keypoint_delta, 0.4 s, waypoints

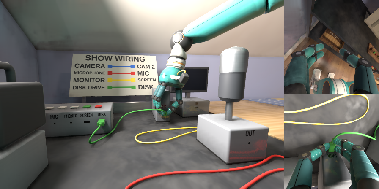R 79 110 430, -20 98 -2, -94 -20 -26, 9, tips 0 -13 144, 12 13 146, -12 13 146. L -273 390 -38, -7 71 70, 73 -44 52, 40, tips 0 29 145, 12 -28 146, -12 -28 146. Base. Camera 937, 0 12 99, 100 0 0

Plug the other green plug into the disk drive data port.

R500499503492498503508502508t500528483i500476488m500475488 L500500501497503498503499502t500500499i500500500m500500500 B500500500
